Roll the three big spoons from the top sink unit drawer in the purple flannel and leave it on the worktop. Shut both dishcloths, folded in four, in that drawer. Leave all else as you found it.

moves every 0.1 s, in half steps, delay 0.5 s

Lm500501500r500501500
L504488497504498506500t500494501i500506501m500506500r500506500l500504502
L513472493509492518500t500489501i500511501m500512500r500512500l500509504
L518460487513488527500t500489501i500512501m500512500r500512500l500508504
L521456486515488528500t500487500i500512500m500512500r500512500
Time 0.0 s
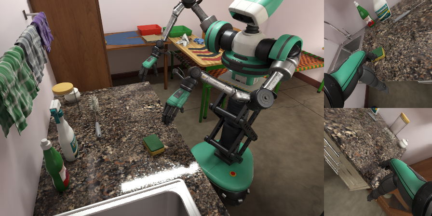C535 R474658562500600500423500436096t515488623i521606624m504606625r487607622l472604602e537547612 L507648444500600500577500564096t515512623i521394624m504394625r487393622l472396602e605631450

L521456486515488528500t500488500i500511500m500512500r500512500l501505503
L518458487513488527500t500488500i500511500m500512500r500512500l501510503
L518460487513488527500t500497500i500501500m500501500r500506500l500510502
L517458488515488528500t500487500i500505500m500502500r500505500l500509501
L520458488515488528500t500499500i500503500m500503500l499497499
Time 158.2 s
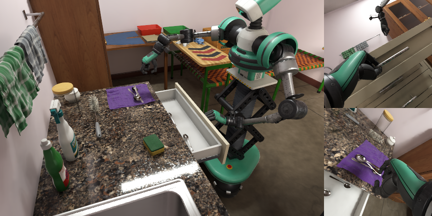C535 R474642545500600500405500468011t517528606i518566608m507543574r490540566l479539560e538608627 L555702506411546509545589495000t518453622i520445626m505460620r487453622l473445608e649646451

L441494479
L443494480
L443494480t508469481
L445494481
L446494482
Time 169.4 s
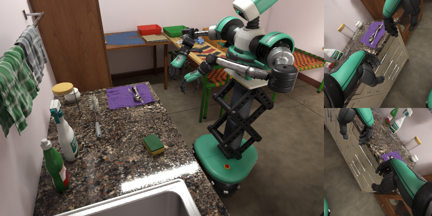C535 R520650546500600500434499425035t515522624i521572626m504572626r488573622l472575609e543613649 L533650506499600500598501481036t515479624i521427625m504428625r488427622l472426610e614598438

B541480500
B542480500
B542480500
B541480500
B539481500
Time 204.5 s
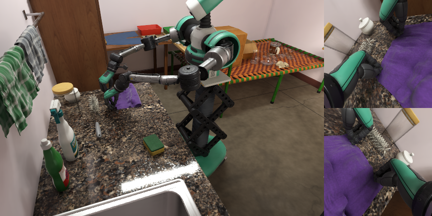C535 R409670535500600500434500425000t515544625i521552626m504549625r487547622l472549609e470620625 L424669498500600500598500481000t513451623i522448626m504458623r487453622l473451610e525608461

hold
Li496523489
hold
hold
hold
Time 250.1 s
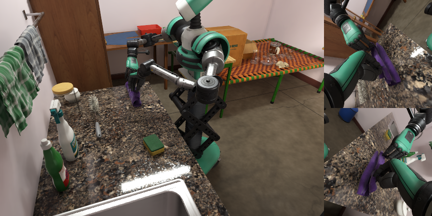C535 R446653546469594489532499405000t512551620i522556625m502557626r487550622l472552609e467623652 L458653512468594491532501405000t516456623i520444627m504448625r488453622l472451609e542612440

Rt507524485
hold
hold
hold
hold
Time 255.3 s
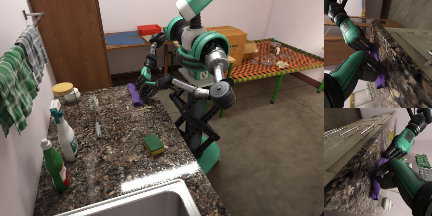C535 R455668549433571477532500405000t513545621i522558625m504561625r487559622l471561610e483629666 L467668515433571477532500405001t515458622i520442625m504442624r487443622l471442610e559618440

hold
Li500499500r500502500l500502500
Lt500495499i500501500m500501500r500505500l500505500
R502496501501500498500t500498500i500502500m500501500r500502500l500502500 L502496501501500498500t500493499i500503500
R506482505505500487500 L510482498505500487500t500496499i500502500r500501500l500501500
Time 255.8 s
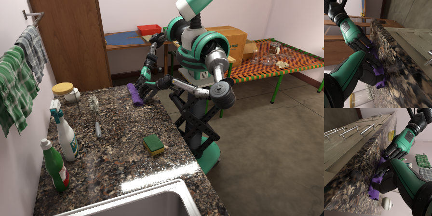C535 R455668549433571477532500405027t515526625i521568625m504568625r487568622l472570609e483629666 L466668515433571477533500405026t515474624i521432625m504433625r487432622l472430609e559618440

R508466511507500477500t500497500i500503500m500502500r500503500l500503500 L515466496509502478500t500503500i500498500m500498500r500495500l500495500
R503458513509500473500m500503500r500503500 L513456493511502474500t500509501i500495500m500495500r500492500l500492500
R495456513509500473500i500502500 L505454489511500474500i500495500r500493500
R490454511508500475500 L501454485509500473500
R487454512508500475500t500498500i500502500m500502500r500502500l500502500 L497454483508500475500t500504500i500497500m500498500r500497500l500497500
R486454511507500477500t500496500i500503500m500503500r500503500l500504500 L496454482507500477500t500504500i500496500m500497500r500497500l500496500
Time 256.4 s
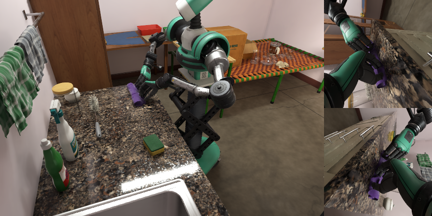C535 R456666550438575478532500405029t515524625i521569625m504569625r487569622l472572609e482627666 L468666515438575478532500405020t515469623i521434625m504433625r487436622l472434609e559617439

R484456510508500479500 L494456481508500479500r500497500
R479456510507500481500 L492458480507500481500
R478458509507500481500 L488458480507498481500e480484499
R475460510506500483500 L488458480506498483500
R475460510506500483500 L486458479506500483500
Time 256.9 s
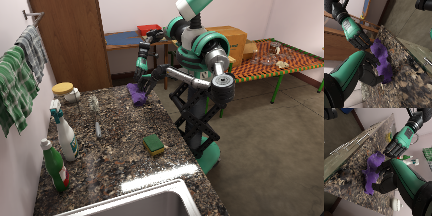C535 R455656553455588484532499405034t515523625i521572625m504572625r487572622l472574609e477620666 L469656512454588485532500405034t515477624i521429625m504428625r487428622l472426609e557609437

R475458510506500483500 L487460478506500483500
R478460509505500485500e481486484 L488462479505500485500
R487476504 L493476487503500490500
R496492503502500496500
L500498500
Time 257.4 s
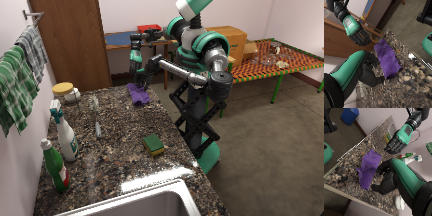C535 R450644556472595490533499405040t515519625i521574625m504574625r487575622l472577609e472616662 L467644507471595491532501405040t515480624i521425625m504426625r487425622l472423609e553605437

hold
hold
hold
R498502495498514495500t500495500i500505500m500505500r500505500l500505500 L496504503504488496500t500506500i500495500m500494500r500494500l500494500
R496506494497526487500t500489500i500511500m500511500r500511500l500510500 L492506507511476492500t500512500i500489500m500488500r500489500l500489500
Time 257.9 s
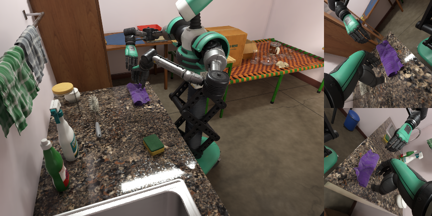C535 R447638558481598492533499406040t515519625i521574625m504574625r487575622l472577609e469614659 L466638503480598494532501405040t515480624i521425625m504426625r487425622l472423609e549604437

R495508493497530483500t500485500i500516500m500516500r500515500l500515499 L489508508513470488500t500516500i500484500m500484500r500485500l501486499
R495508493497530483500t500486500i500514500m500514500r500513500l500512498 L489508508513470488500t500514500i500487500m500487500r500487500l501489498
R495508493496530485500r500508500 L489508508512470490500t500508500
R495508493496530485500i500503500m500503500 L491508509512470490500l500498499
R496508494496530485500l501499501 L492508507512470490500
R496508494496530485500 L492508507512470490500
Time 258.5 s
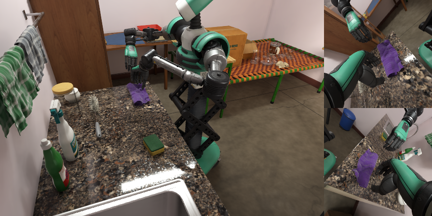C535 R447638557484599493524497403048t515515625i521579625m504579625r487579622l472582609e469614660 L465638504484599496540503408050t515485624i521421625m504421625r487420622l472417609e549604437

R495508493496530485500 L492508507512470490500
R495508493497530483500l500501500 L489508508512470490500
R496508494497530483500 L489508508512470490500
R496508494498530486500 L490508506512470490500
R496508494498530486500 L492508507512470490500e495496502
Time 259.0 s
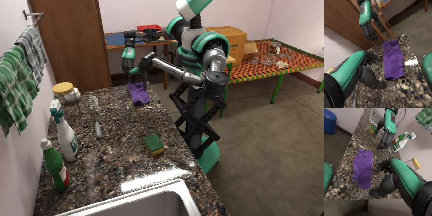C535 R446640555498600493496493400076t515501625i521592625m504592625r487592622l472594607e470615660 L463641506494600504564507424076t515499624i521408625m504408625r487407622l473409609e548605438

R496508494496530485500 L492508507513470488500
R496508494496530485500 L492508507513470491500
R496510494496530485500 L492510507512468490500
R497512492497530487500 L492512507511468492500
R498516490497532492500 L491516509507468495500
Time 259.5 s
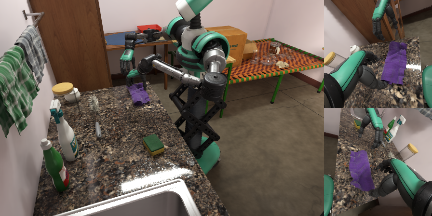C535 R445643553510599489467493406076t515501625i521592625m504592625r487592622l473593608e470616660 L460643509501599514583507445076t515499624i521408625m504408625r487407622l473409609e547607438

R501522489498532495500 L493524510504468497500
R502528487499532497500 L494526513503466499500
R503528486498534499500 L494528513502466501500
R503528486497534501500e497516487 L494528513502466501500
R505528487498534499500e496518485 L494528513502466501500
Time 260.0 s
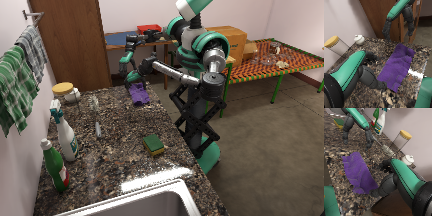C535 R444645552518597483444496417076t515501625i521592625m504592625r487592622l473593608e471618660 L458645511504597525595504468076t515499624i521408625m504408625r487407622l473409609e546607438

R502528487498534499500e496524480 L495528511502466501500
R503528486498534499500e496528476 L494528513502466501500
R503526486498532499500 L494526513502468501500
R502514492498520499500 L496514507502478501500
R501506498500508500500 L499506502
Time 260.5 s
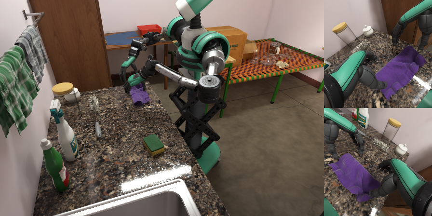C535 R444651548516596476422497438076t515501625i521592625m504592625r487592622l473593608e471622658 L456652514498596529600503498076t515499624i521408625m504408625r487407622l473409609e543611440

hold
hold
R502512501 L500514500
R502528501500498500500 L500526500
R504536502 L500534500
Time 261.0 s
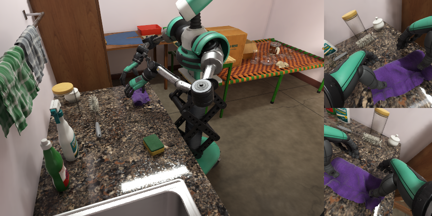C535 R444659544508595470407497464076t515501625i521592625m504592625r487592622l473593608e470628652 L454659517488595529596503529076t515499624i521408625m504408625r487407622l473409609e538617443

R503532504 L500530500
R504518502 L499520502
R502506501
L500500500
hold
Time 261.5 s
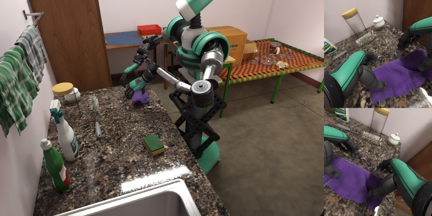C535 R445662544508595470407497464076t515501625i521592625m504592625r487592622l473593608e471629652 L454662517488595529596503529076t515499624i521408625m504408625r487407622l473409609e538618443

hold
R500502500 L501502498
R500506500 L501506498
R500508500 L501508498497502501500
R500508500 L500506500
R500506500 L500506500500500500500e498496499
R500506500 L500506500
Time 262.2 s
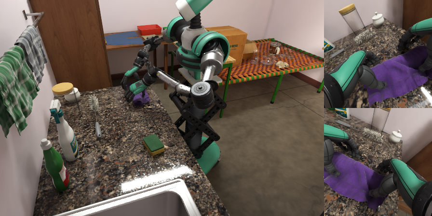C535 R445666545508595470407497464076t515501625i521592625m504592625r487592622l473593608e472630653 L454666517488595529596503529076t515499624i521408625m504408625r487407622l473409609e538620444

hold
R500502500
hold
hold
Rt500502500i500497500m500497500r500498500l500497501 L500500500t500496500i500504500m500503500r500502500l499503501
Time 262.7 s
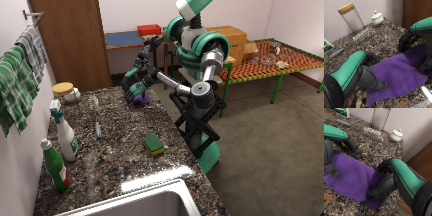C535 R445668545508595470407497464076t515501625i521592625m504592625r487592622l473593608e472631653 L454668517488595528596504529076t515499624i521408625m504408625r487407622l473409609e538620444

Rt500507500i500492500m500492500r500492500l500492501 Lt500491500i500510500m500508500r500508500l499508501
Rt500511500i500488500m500488500r500489500l500488501 Lt500487500i500513500m500512500r500511500l499511500
Rt500511500i500488500m500488500r500489500l500489500 Lt500488500i500513500m500512500r500512500
Rt500510500i500488500m500488500r500488500l500490500 Lt500489500i500512500m500512500r500512500l500503498
Rt500510500i500493500m500493500r500489500l500496500 Lt500491500i500505500m500507500r500512500l500500499
Rt500509500i500495500m500495500r500495500l500496500 Lt500498500i500505500m500505500r500505500l500505500
Rt500500499m500499500r500494500l500495500 Lt500497500m500504500r500505500
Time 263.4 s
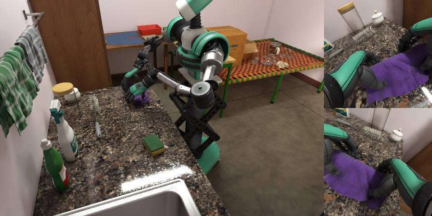C535 R445668545508595470407497464071t515503625i521589625m504589625r487590622l473589609e473631653 L454668516488595528596504529069t515495624i521412625m504411625r487409622l473414610e538620443

Rt501505499i500495499m500496499r500492500l500494500 Lt500496500
Rt501507498i500493499m500495499r500491500l500494500
Lt500497500m500501500r500505500l500503500
Rt500508499m500497500 Lt500492498i500504499m500503499r500507500l500505500
Ri500496500m500497500r500495499l500498500 Lt500490498i500506499l500505500
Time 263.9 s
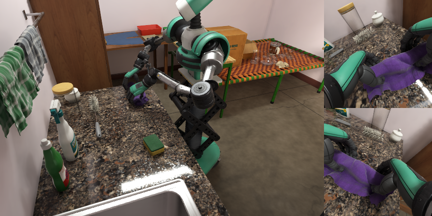C535 R445668545508595470407496464042t515517625i521574625m504575625r487575622l473576609e473631653 L454668516488595528596504529042t515482625i521425625m504425625r488425622l472422609e538620443

Rt500506500l500498500 Lm500504499
Rt500506500i500496500m500497500r500496499l500498500
Rm500497500r500496500l500497500 Lr500502500l500501500
Rt500504500r500496500 Lt500493499i500505499l500501500
Rt500503500m500497500r500495500l500497500 Lr500502500
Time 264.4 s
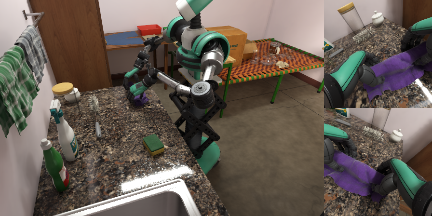C535 R445668545508595470407496464033t515521623i521569625m504570625r487569622l473568609e473631653 L454668516488595528596504529039t515481625i521428625m504428626r488430622l472429609e538620443

Lm500502500l500501500
Rt500503500l500498500 Lt500497500i500503500
Rt500505499i500496499m500498499 Lt500495500i499504500
Rt501510498i500494499m500497499r500497499 Lt500490498i499506499m500503499r500502500
Rt501515497i500492499m500495499l500499500 Lt500487498i499508499m500504499l500502500
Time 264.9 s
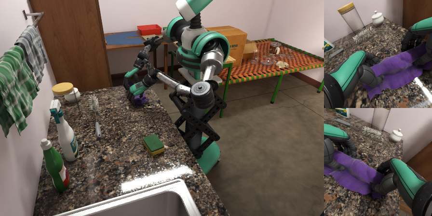C535 R445668545508595470407496464030t515523624i521568625m504568625r487565622l472565609e473631653 L454668516488595528596504529033t516478624i521429625m504430625r488433622l472432609e538620443

Ri499492498 Lm500505499r500503500
Rt501513497i499492498r500497500
Rt501511497i499493498m500495498r500497500l500498500 Lt500488497i500509498
Lt500487497m501505499r500503499l501501500
Rt501510498 Li500509498
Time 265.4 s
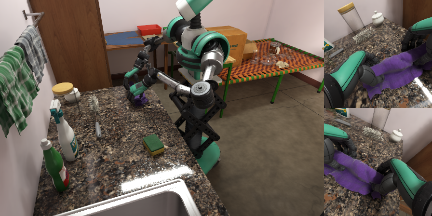C535 R445668545508595470407496464029t515522624i521566625m504566625r487562622l472562609e473631653 L454668516488595528596504529032t516477624i521430625m504430625r488434622l472433609e538620443

hold
hold
Rt501511498r500498500 Lr500503500
R500498500m501495499 L500500500
R498494499i500493498l500499500 L500496500
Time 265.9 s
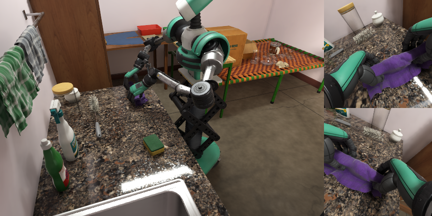C535 R445668545508595470407496464021t515528623i521563625m504565625r487560622l472560609e473631653 L454668516488595528596504529030t516476624i521430626m504431626r488435622l472435609e538620443

R498492499t501512497m500494499r500497500 L500492500
R498488499 L498488499t500489498
R498486499l500499500 L498488499t500493499i500506499m500503499
R498488499t501513497i500493499 L498488499t500494499i500505499l500501500
R498488499m501494498 L498488499
R498488499 L497488501t500492499i500506499
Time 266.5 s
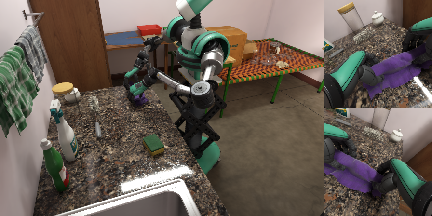C535 R445668545508595470407496464021t515527624i521562625m504565625r487559622l472560609e472631653 L454668516488595528596504529030t516476624i521431626m504432626r488435622l473436609e538620443

R498490499t501514497i499492498m501493498r501497499l500499500 L497490501t500491498m500503499
L500494500t500490498i500506499m500504499
Lt500488498i500507499r500502499
Rm500493498l500499500 Lt500487497i499507498
Rt502515496r500498499 Lt501486497i499508498m500505498r500503499
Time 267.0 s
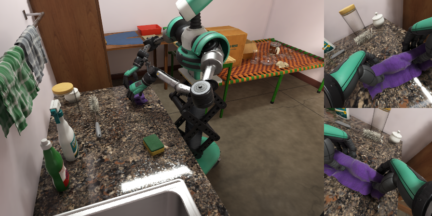C535 R444665545508595470407496464020t515527624i521561625m504564626r487558622l472558609e472630653 L453665516488595528596503529030t516477624i521431626m504432626r488436622l473436609e538619443

Ri500492497 Ll500501500
Rt502515496r500498500l501499500 Lt501487497
Rm500493497
Rm500493498 L500498500m500504499
hold
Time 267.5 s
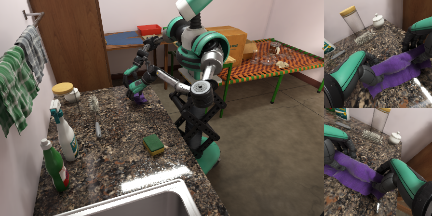C535 R444664544508595470407496464020t514527625i521561626m504563626r488556622l472557609e471630653 L453664516488595528596504528028t515475624i521434626m504432626r487436622l473436609e538619443

hold
R500500500501500498500 Lm500504499
hold
Rt501513497i499492498m500495498 Lr500503500l500501500
Rt501508499i499494499m500497499 Li500504499
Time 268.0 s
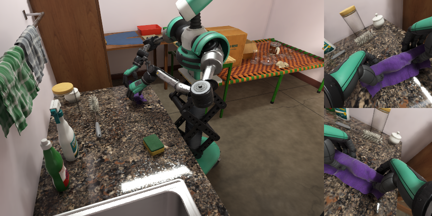C535 R444664544508595470407496464019t514527624i521561625m504562626r488555622l473556609e471630653 L453664516488595528596503528023t515473624i521436625m504434625r487437622l473437609e538619443

R502498501t501507499i499495499 Lt501489498
Rt501509498i500493498m501496498r500499500l500499500
Rt501508498i500493498 Lm500503499l501502500
Li500504499m500504499r500503499
Ll501503500
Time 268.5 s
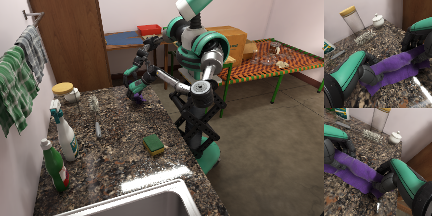C535 R444664544508595470407497464018t514528624i521561625m504561626r488554622l473556609e471630652 L453664516488595528596503528020t516472623i521438624m504435625r487438622l472437609e538619443

Rm500496499 Lt500488497
R497496501t501503500i499498500r500497500l500498500 L496496498499498502500i500504499
R492490498499500502500m500494499r500494500l500495500 L493490496500498504500
R488484496498502504500m500493499l500495500 L488484496500498504500
R488484496500502504500i500497499m500493499l500496500 L487482494498498504500
R488484496500500504500m500492499 L487482495498498504500
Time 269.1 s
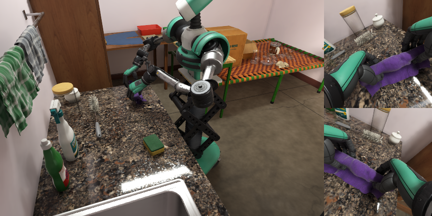C535 R444664544508595470407497464018t514528625i522561626m504560626r488553622l473555609e471630652 L453664516488595528596503528019t516472624i521439624m504436625r487439622l472437610e538619443

R488484496498500504500t501506499i500496499m500496498r500501499 L487484495497498505500
R487486495498500504500t501511498i500493498m500496497r500503500l500503500 L487486495497498505500
R485488495497500505500t501516496i500490497m500495496r500502500 L485488495499498506500
R485490495497500505500t502519495i499489497m501493497 L483490494499500506500
R485492495497500505500 L483492494497500505500
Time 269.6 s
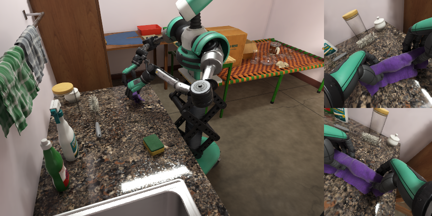C535 R441661544506595470407494465019t515526625i521562626m504558627r488548622l472550609e471630652 L451661515485595528595506529019t516472624i521439624m504437625r487439622l472438610e537618443

R483494494499500506500 L481492493496498507500m500503499
R483494494499500506500m500493497 L481492493496498507500
R483494494498500504500e495494497 L483494494498500508500
R482494495497500505500 L483494494498500508500
R487496495 L487494494497498505500r501502500
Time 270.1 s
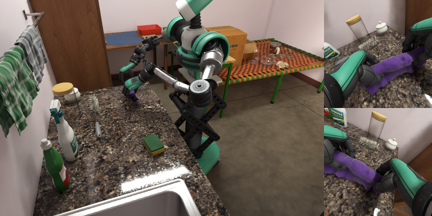C535 R437658542502595468407489465016t514528625i521561626m504557626r488550622l472552609e470629651 L446658514481595527595511529018t516472624i521440624m504437625r487440622l472438610e536618443

L493496496
R500498500
hold
hold
hold
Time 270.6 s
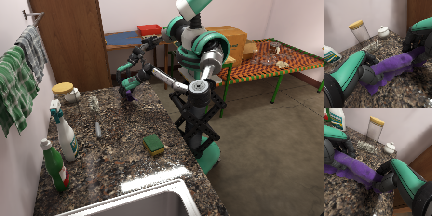C535 R432657541496594466408483465016t514528625i521561627m503557627r488550622l472552610e469629650 L441657512475594525594517529018t516471624i521440624m504437625r487440622l472438610e535618444

R494500499498500508500 L493500496498498508500
R487500495495500515500 L487500495495500515500
R483502494494500517500 L483502494493500519500
R483500494494500517500 L483500494493498519500e499504502
R485500495495500518500 L483500494493498519500e503506499
R484500496495500518500l500499500 L483500494493500519500l501503499
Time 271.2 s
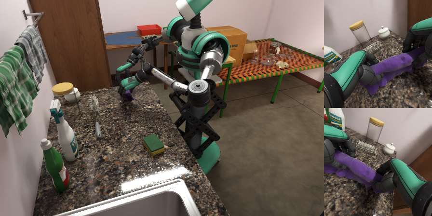C535 R432657540496594466408483465016t514528625i521561627m503557627r488550622l472552610e469629649 L441656512475594524594518529018t516472624i521440624m504437625r487440622l472438610e535618444

R483500494494500517500 L483502494494500517500
R483502494494500517500 L483500494495498518500
R483502494493500519500 L483500494495498520500
R483500494493500519500t502516496 L483500494493500519500t500489497i499503499r500502499
R483500494494500517500 L482500495493500519500m500502500
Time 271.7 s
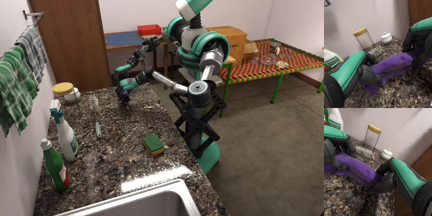C535 R428657539483591462411469466016t514528625i521561627m503557627r488550622l472552610e470631650 L437657511462591520591531528017t516471624i521440624m504438625r488440622l472438610e535620444

R483502494494500517500 L482502495493500519500
R485502495493500519500i500489496m501493497e508512497 L483500494495500518500i500503500r500502500
R485502495494500517500e506510496 L485500495495500518500
R491500496497500510500e504508497 L490500497t500489498
Re501504498 L498500499498498504500i500503499m500502499r500503499l501503500
